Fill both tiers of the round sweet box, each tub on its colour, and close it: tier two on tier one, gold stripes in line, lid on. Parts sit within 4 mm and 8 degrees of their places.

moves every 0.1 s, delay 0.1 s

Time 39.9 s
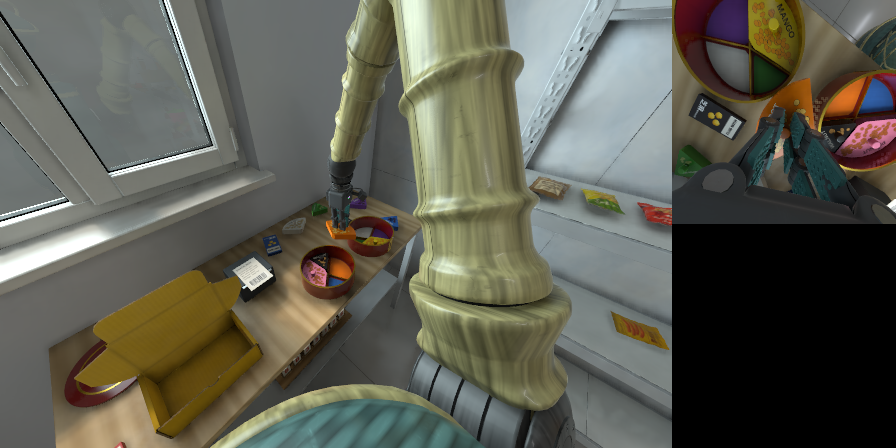C539 R504627408500600500453500412011e523473341

R498499443499520500500e482483467
R498499451499517500500e485487471
R498499464499512500500e490491479
R499500478499507500500
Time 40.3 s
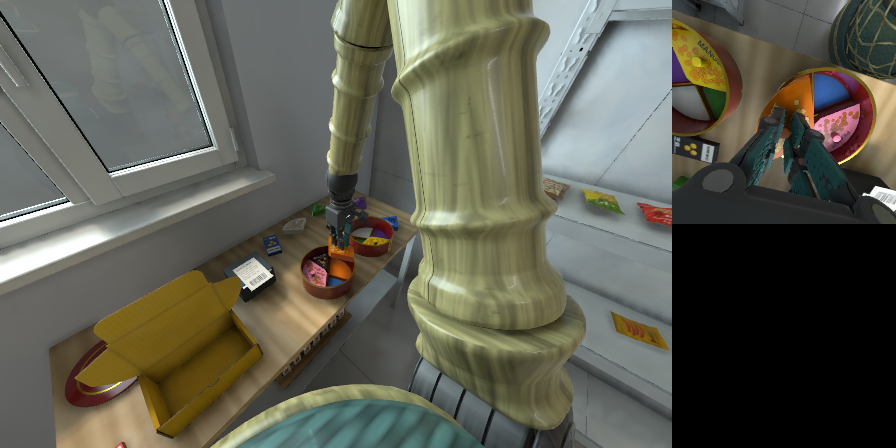C538 R504627385500600501431500428011e516465327

R499501491499503500500
R499500498
hold
R500499500
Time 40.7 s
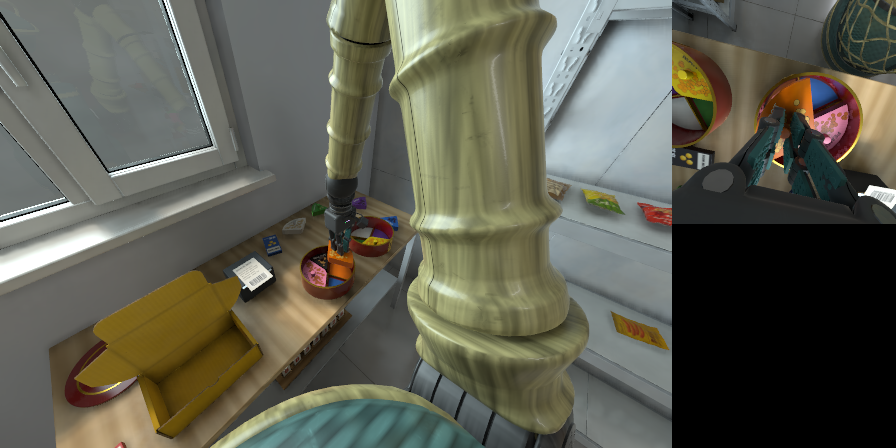C539 R503627381500600500427500431011e515464323

R500503501
R499513501
R500523502500501500500
R502530502
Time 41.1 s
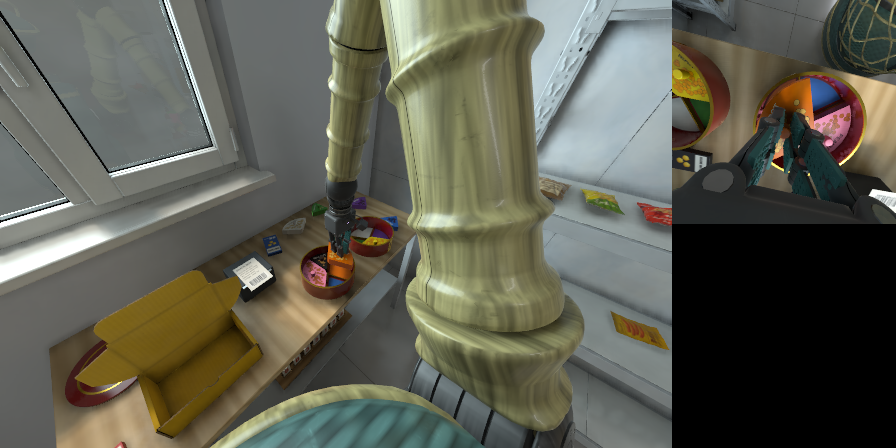C538 R503629381500600500428500431011e514465326

R502530502
R501523501
R500516500
R500512499
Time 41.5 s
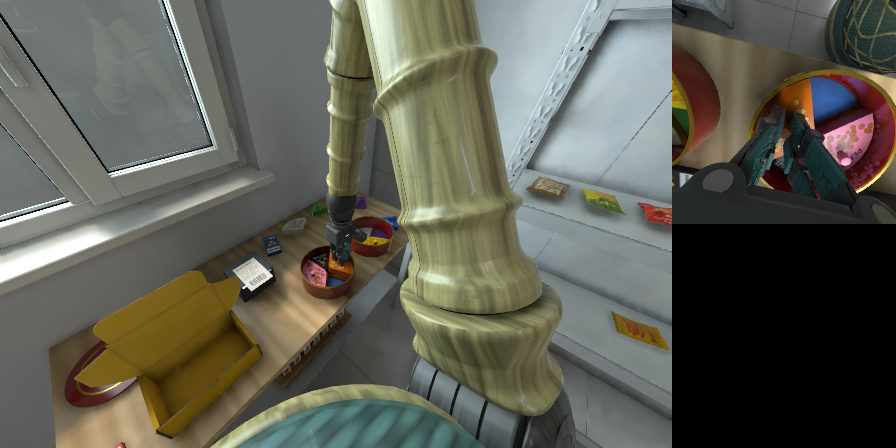C539 R504642382500600500427500432011e512472336

R500510500
hold
R500502500
hold
hold
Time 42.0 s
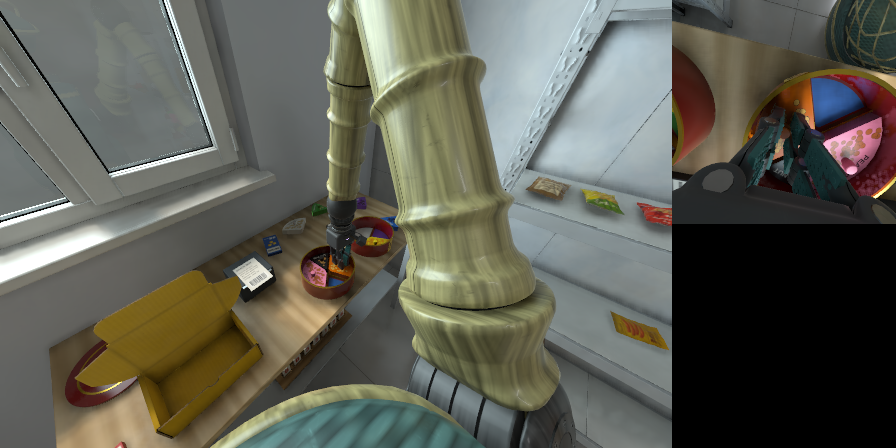C538 R504645382500600500427500432011e511475340

R500502500500500500511
hold
hold
hold
R500495500
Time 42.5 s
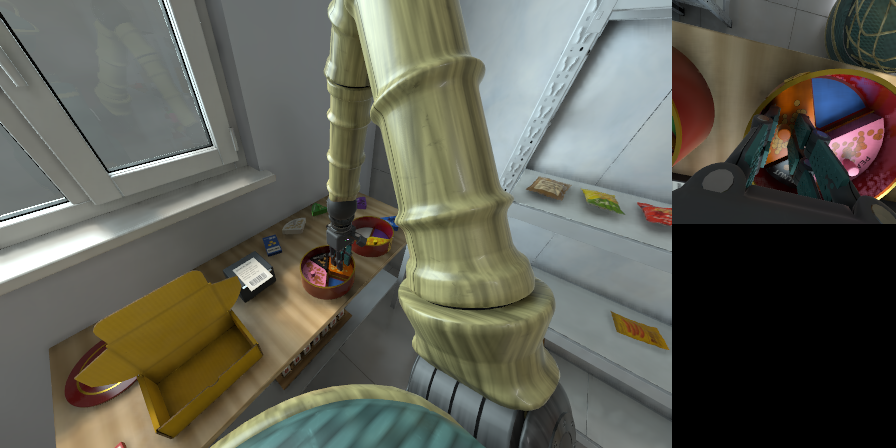C539 R504646382500600500427500432022e511475340

R500486500e504491488
R498474502500499500500e505485479
R494462507500496500500e505480470
R486461517500490500505e503484475
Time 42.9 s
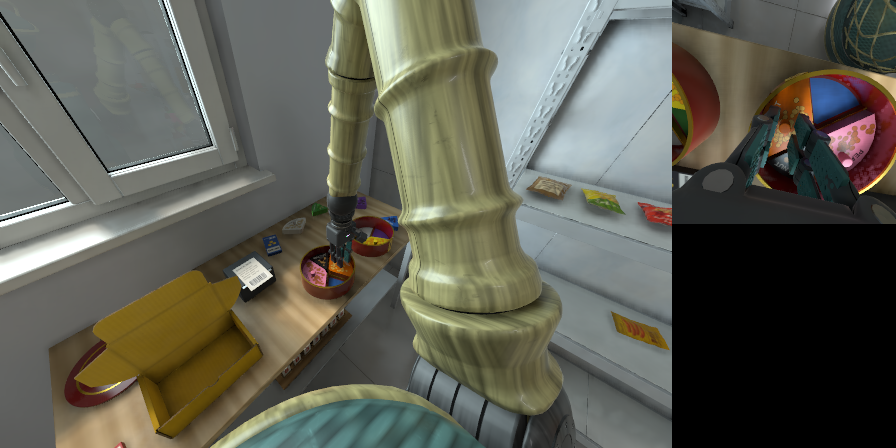C539 R504640382499600500427500431022e513471336

R475477533500482499500e499499498
R465494547500476499509
R462502552500474500500
R462503551500474501511
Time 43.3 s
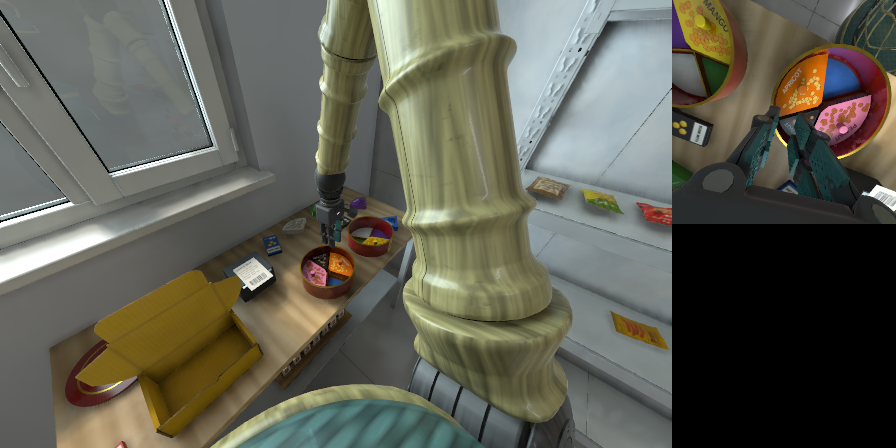C538 R494629396500600500446500416022e512470333

R462504550500473501500e499525535
R462508550501473500500e499529537
R462511551501474500500
R463511549501475501500
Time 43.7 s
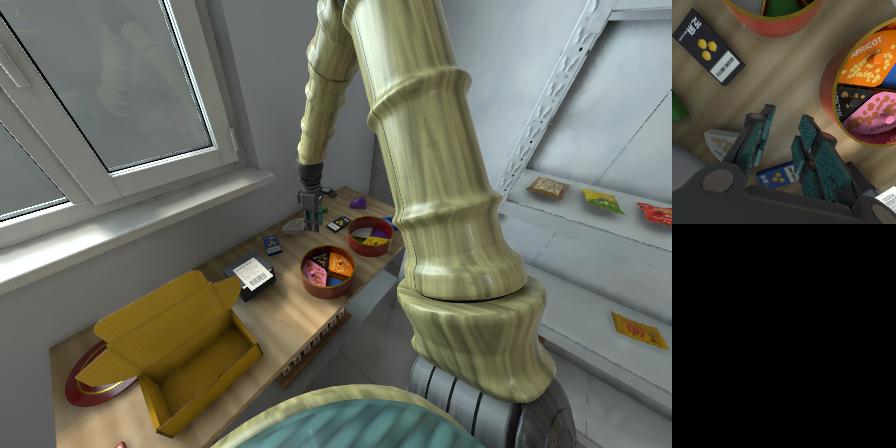C539 R478631417500600500483500402033e511481348

R465510545500476501500
R470510539500479501500e498532529
R478508529501485501500e499524521
R486504518501491501500e499515512
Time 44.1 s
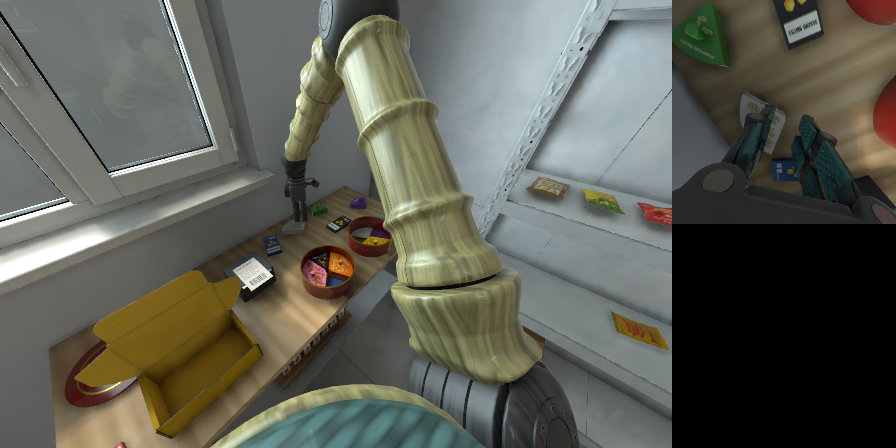C539 R463635437501600499517499401033e509495362

R494501507501496501500e500506505
Re501501501
hold
hold
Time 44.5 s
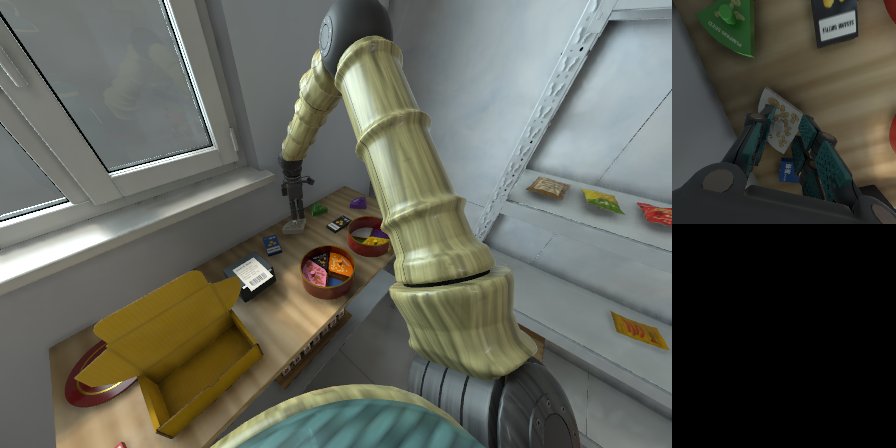C539 R460637442500600500525500403033e508499365

hold
hold
R499500499
hold
hold
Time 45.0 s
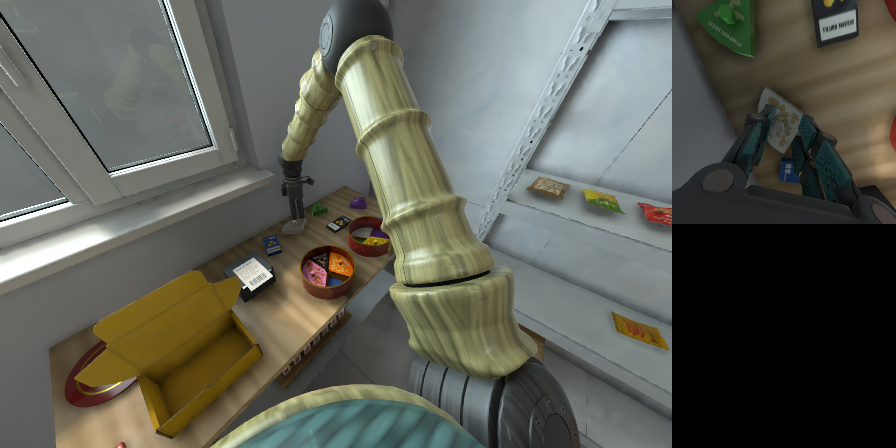C539 R460637441499600500525500403033e508499365

R500500500
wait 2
R499504500
R499510501
R499517502
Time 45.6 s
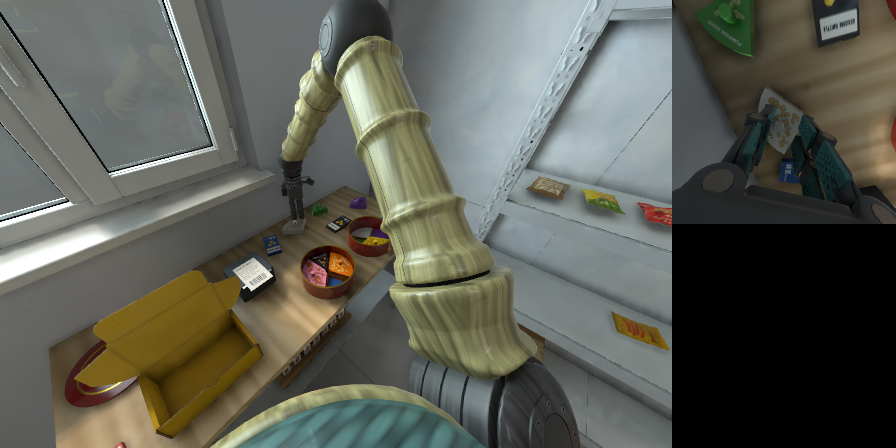C538 R460637442499600500525500403033e508500365

R499521503
R499519502
R499514500
R499507499e500505504
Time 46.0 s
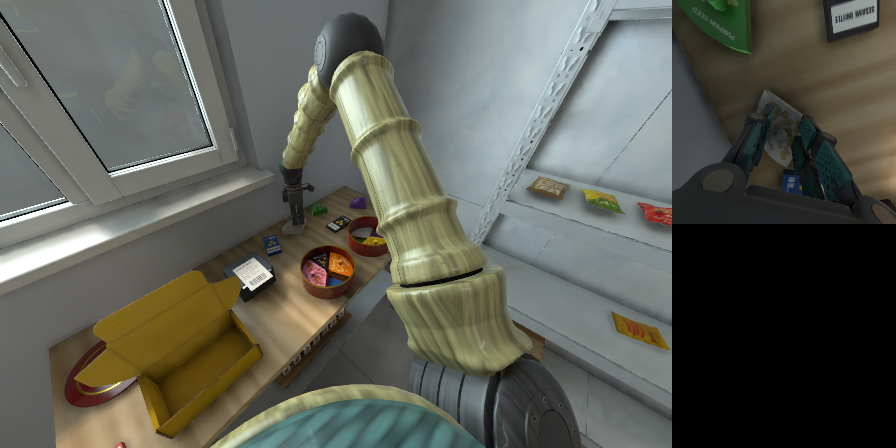C539 R459645443500600500525500403033e505505368

Re502502502
hold
R500500500500500500467
hold
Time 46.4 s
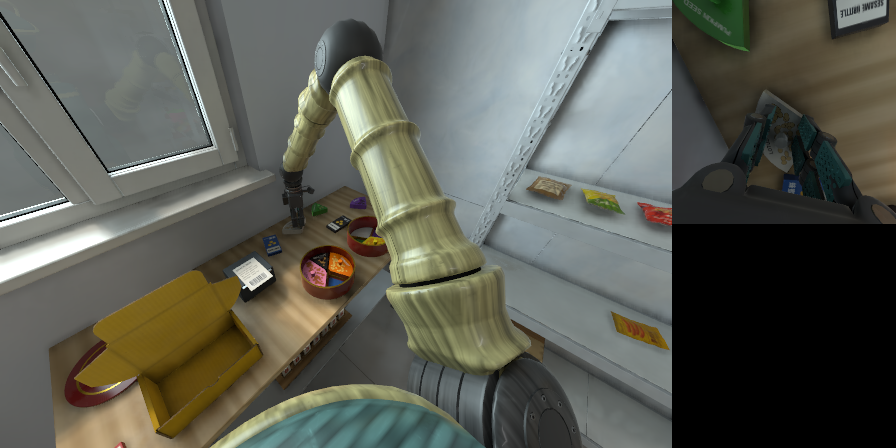C539 R459647442500600500525500403033e505506369

hold
hold
hold
hold
R500490499
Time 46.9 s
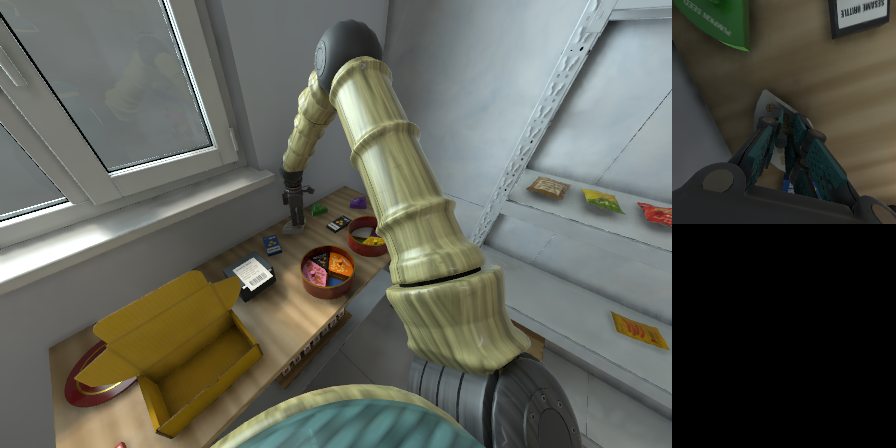C539 R459648443500600500525500403014e506506369

R500479499
R500464499
R500453499e510476484
R500444500e513473482
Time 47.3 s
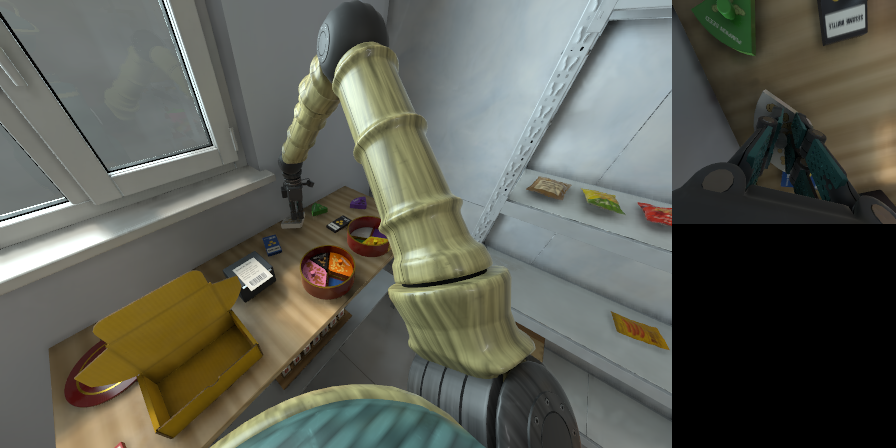C539 R459637442499600500525500403014e507501366

R503444500500500499500e514473481
R518457497500502499500
R535477494500504500500
R549495493499506500500
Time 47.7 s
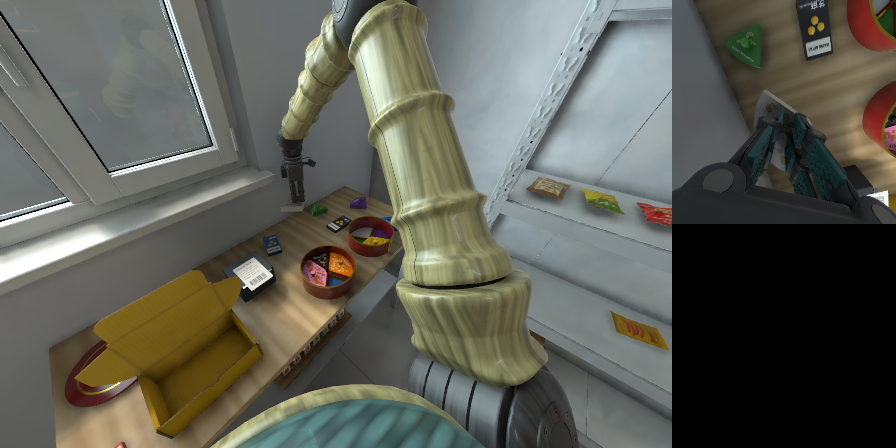C538 R464617442500600501524501403014e514490358

R556507493499507500500
R557512492500507500500e532492497
R557512491500506499500e532493497
R558511492500507499500
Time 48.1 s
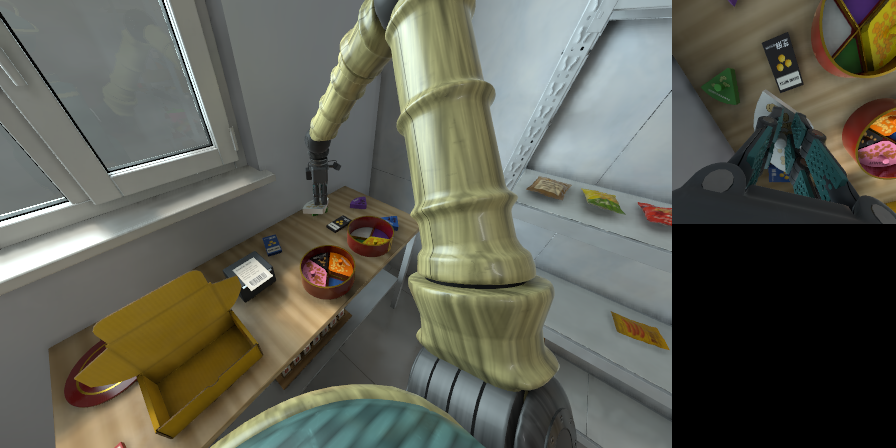C539 R488619438499600500514500401014e527484356

R558511492500507499500
R557511492500507500500
R556510492500507500500e530497497
R554511492500506499500e529499498
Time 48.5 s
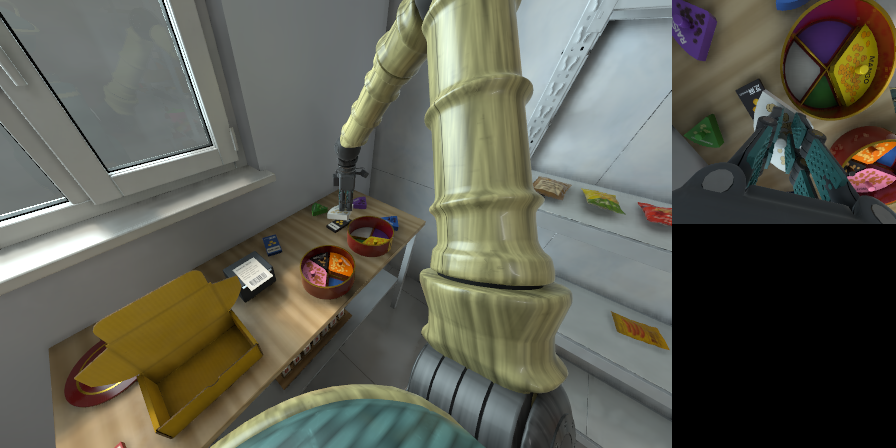C539 R510624435499600500505500400014e540482354

R548510492500506499500
R536507495500504499500
R523503496500503499500
R511501498
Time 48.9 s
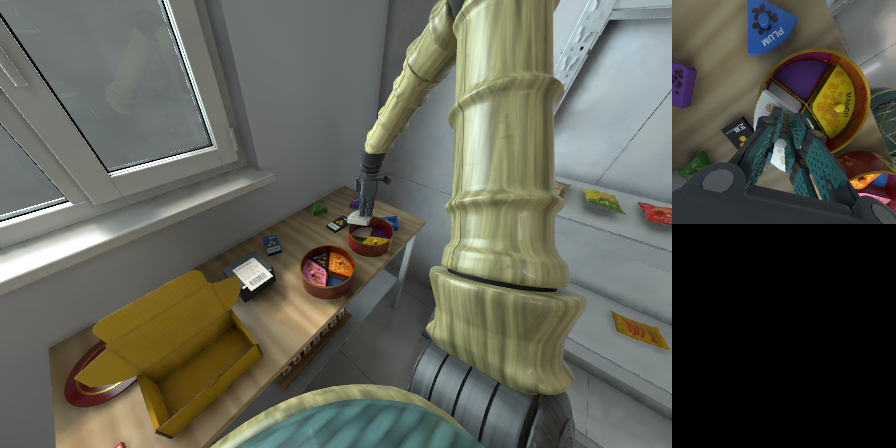C539 R531628432500600500496500400014e551482353

hold
hold
hold
hold
R499509500
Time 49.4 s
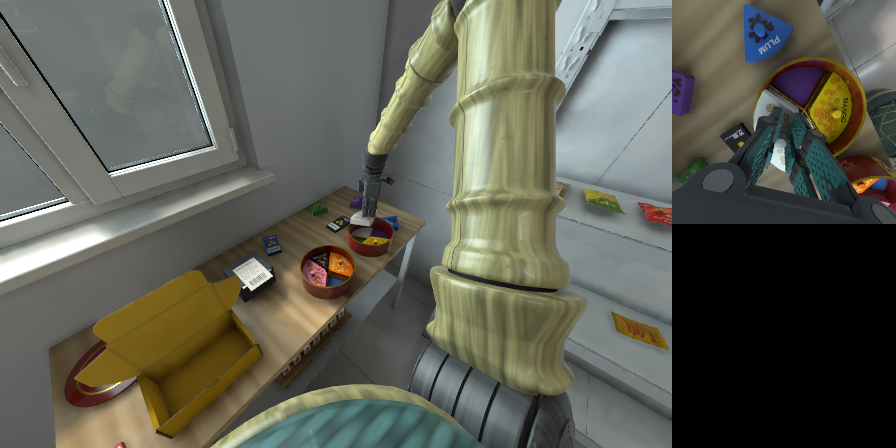C539 R533629432500600500495500400014e552481353

R499521501
R499530502
R498531503e499518519
R499525502
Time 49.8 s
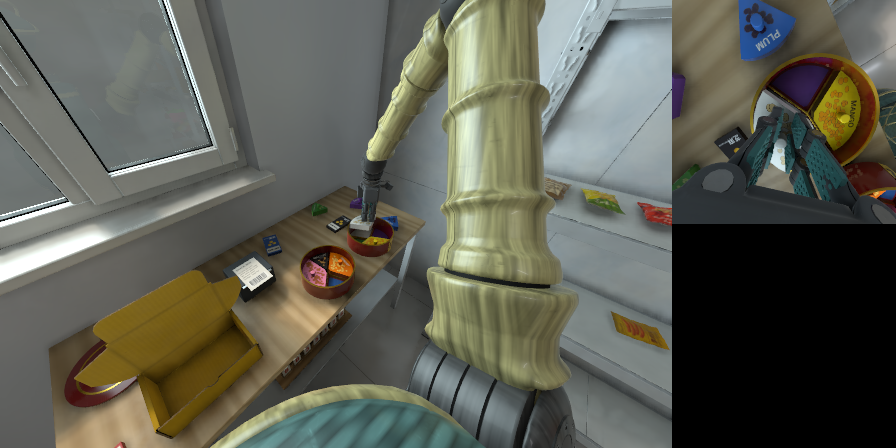C539 R533636433500600500495500400014e550486358

R500518501
R499513500
R499511499
R499506499
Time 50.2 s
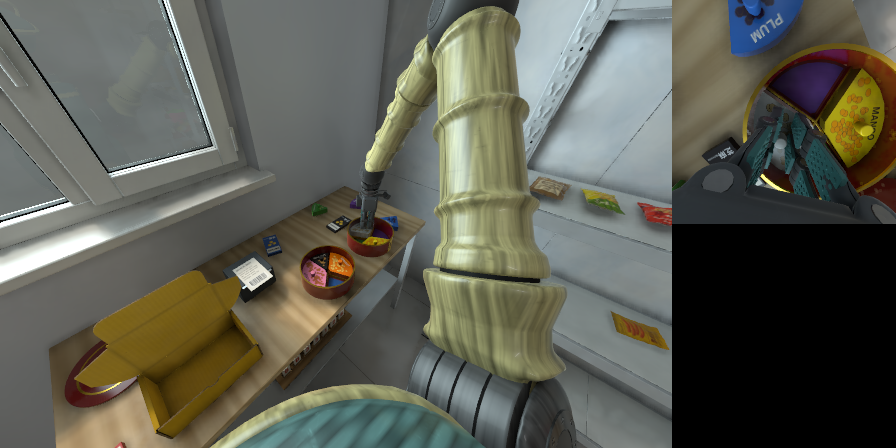C539 R532646433500600500495500400014e549491363

hold
hold
R500503499500501500510
R500503499500501500507
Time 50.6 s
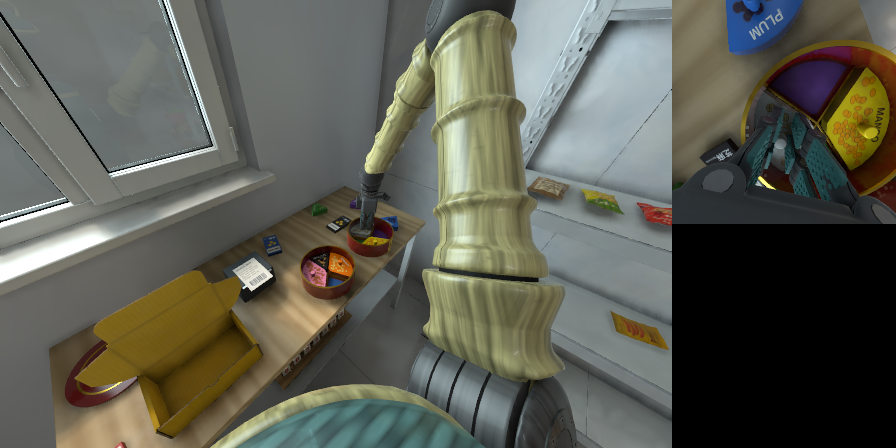C538 R532647434500600500495500400014e549492364

hold
hold
R500496499
R500488499
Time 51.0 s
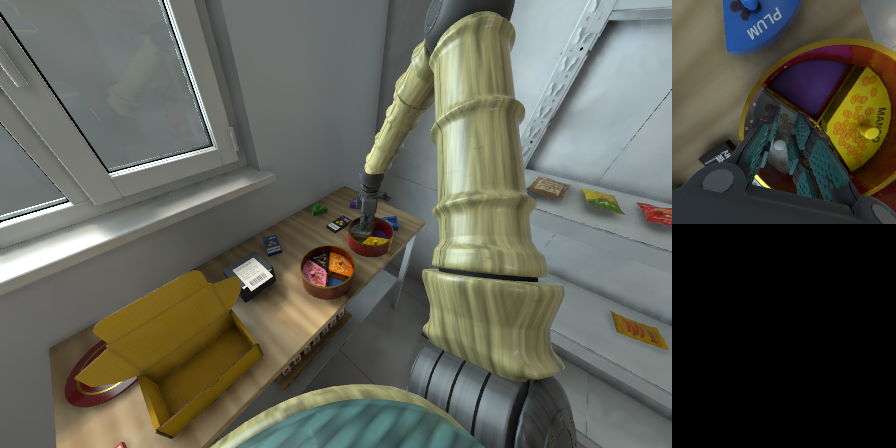C539 R532647433500600500495500400021e549492364

R497475501500498500500
R493463505500495500500
R482466513500487500506e505491491
R467481524500477500500e503507506
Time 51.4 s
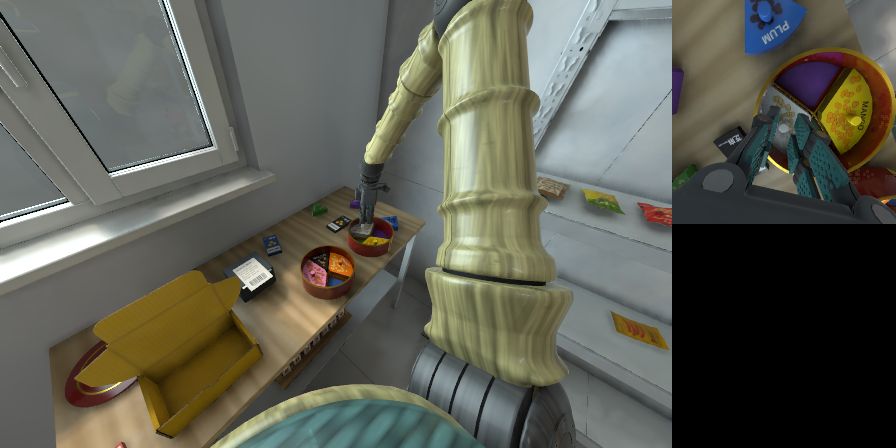C538 R530636435500600500500500400022e550487360

R458496533500470500509e498520519
R454502535500467500500e494526524
R454502534500467500500e492529525
R454502533500467500500e490531525
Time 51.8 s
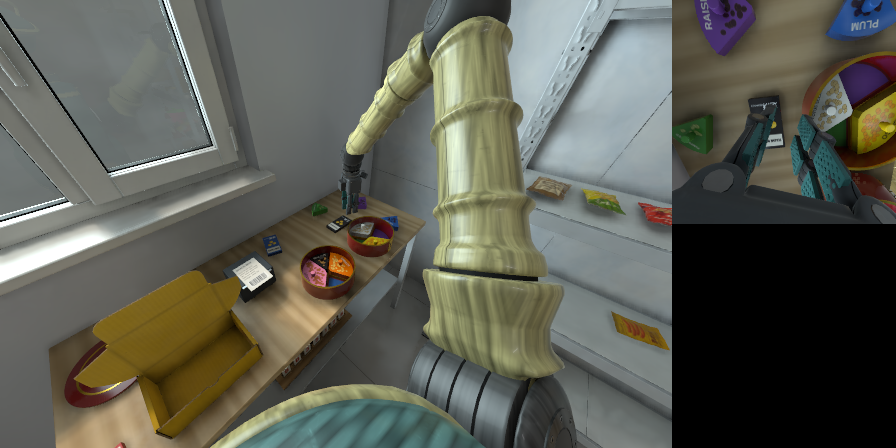C539 R512634448500600500543500410031e549493365

R454504534501467500500e489533525
R454505535501467501500
R456505533501469501503
R459504529501472501500
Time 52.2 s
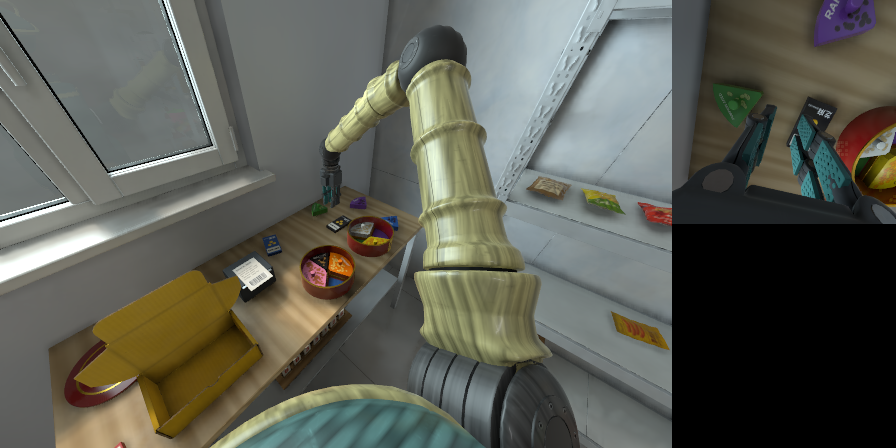C539 R493635463500600499580499440031e544507376

R467503523501477501500
R477502516501484501500
R487501509501491500500
R494500503500496500500
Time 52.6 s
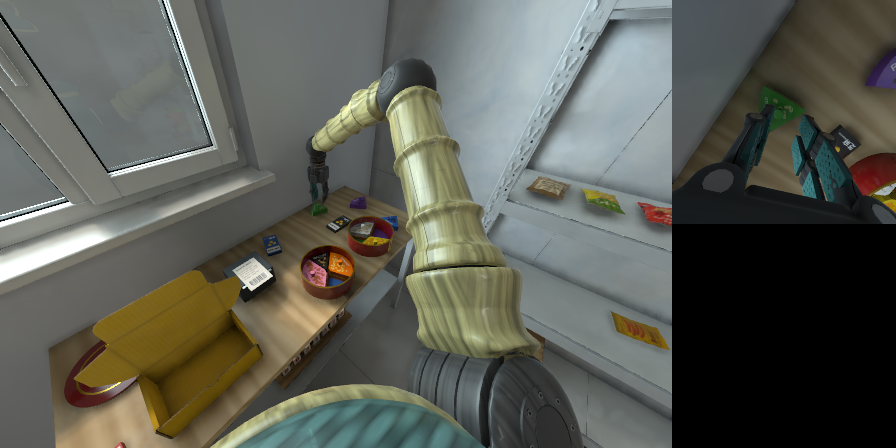C539 R481637472500600500594500467034e536519382

hold
hold
R500506501
R499513502
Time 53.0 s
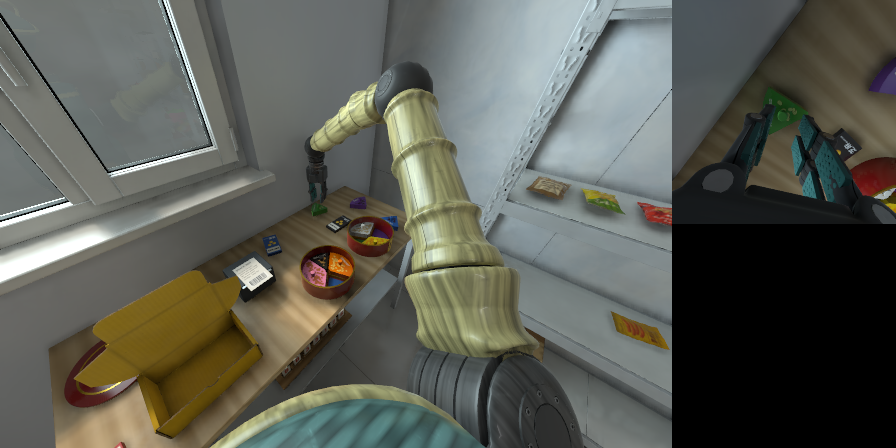C539 R480637473500600500595500469034e535520383

R498519502e499513506
R499521502
R500518501
R499512500
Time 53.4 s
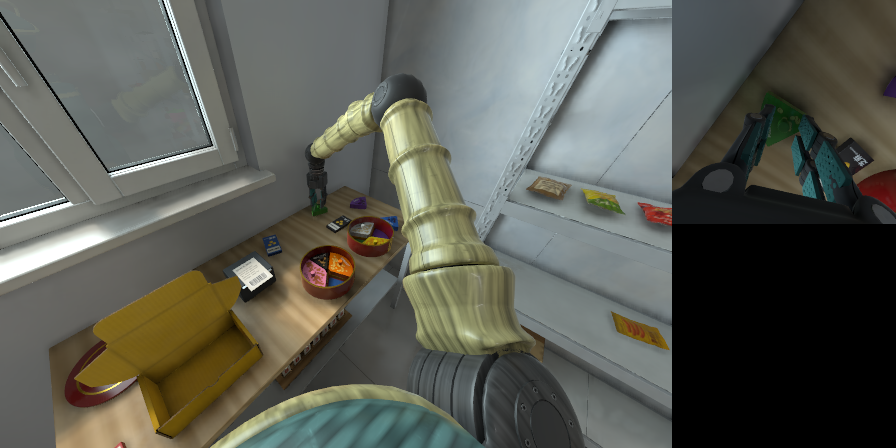C539 R480645474500600499595500469034e534525385

R499506499
hold
hold
R499499500501500500466
hold
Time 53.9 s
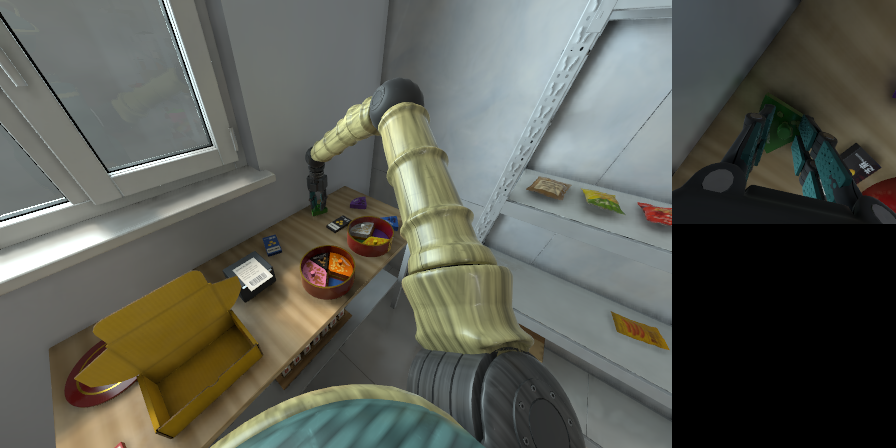C539 R480648474500600500595500469034e533527386

R500499499500500500500
hold
R500500500
hold
